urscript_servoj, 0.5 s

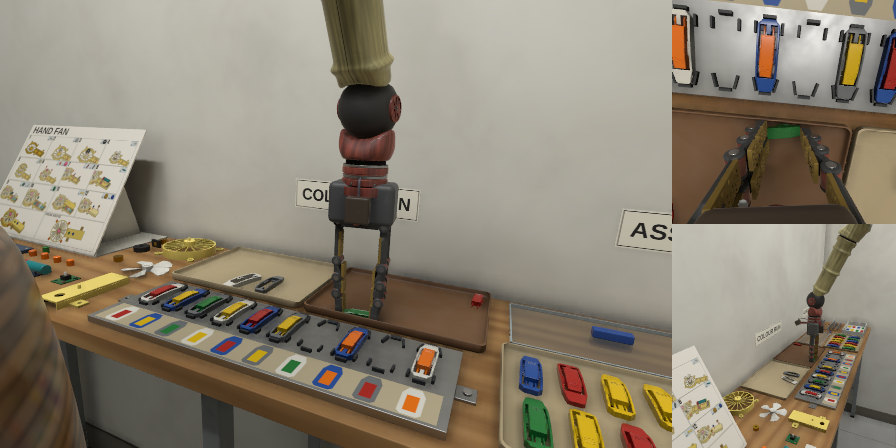R joints 9 32 35 87 0 26 164, 591 -84 29, 0 0 -100, -14 99 0, 40. Torso joints 288. Base. Camera 85 -257 267, 90 38 -22, 40 -92 4
servoj([0.1495, 0.5543, 0.6061, 1.5188, -0.0047, 0.4546, 2.8550])
rq_move(178)
set_torso([0.288])
set_base([0.000, 0.000, 0.0000])

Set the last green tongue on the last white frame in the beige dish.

servoj([0.1258, 0.5665, 0.5827, 1.4876, -0.0049, 0.4977, 2.8790])
rq_move(196)
